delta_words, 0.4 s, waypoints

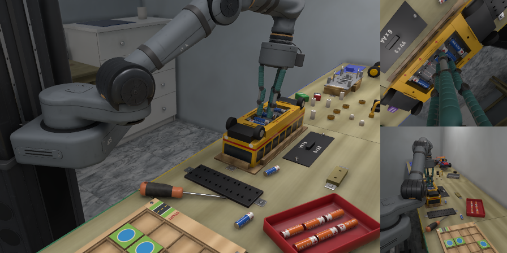R 225 353 853, -13 98 -16, -63 -21 -75, 22. Base. Camera 461, 0 42 91, 100 0 0

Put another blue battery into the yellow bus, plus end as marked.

R down 7 tipaway 0 open 15
